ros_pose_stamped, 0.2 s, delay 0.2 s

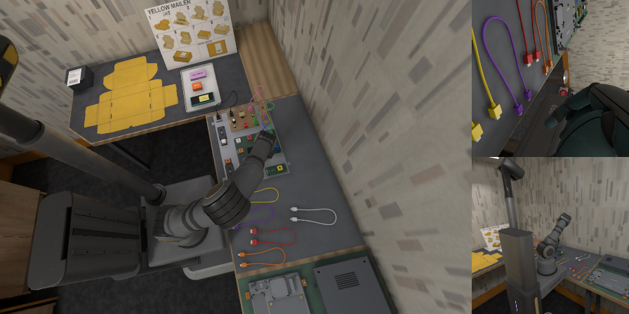R 284 94 101, -64 6 -77, -11 -99 1, 24, tips 13 14 104, 13 65 105, 5 36 62. Base. Camera 312 -133 903, -2 41 -91, 97 -22 -12
pose: {position: {x: 0.2839, y: 0.0938, z: 0.1013}, orientation: {x: -0.939, y: 0.054, z: 0.341, w: 0.014}}
gripper: {position: 0.0239}
thumb: {thumb_x: 0.0130, thumb_y: 0.0142, thumb_z: 0.1043}
index: {index_x: 0.0132, index_y: 0.0650, index_z: 0.1055}
middle: {middle_x: 0.0050, middle_y: 0.0364, middle_z: 0.0624}
base: {forward: 0.0000, left: 0.0000, turn_left: 0.000}

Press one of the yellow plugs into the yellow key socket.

pose: {position: {x: 0.2844, y: 0.0944, z: 0.0631}, orientation: {x: -0.939, y: 0.054, z: 0.340, w: 0.014}}
gripper: {position: 0.0241}
thumb: {thumb_x: 0.0135, thumb_y: 0.0141, thumb_z: 0.1045}
middle: {middle_x: 0.0047, middle_y: 0.0362, middle_z: 0.0625}
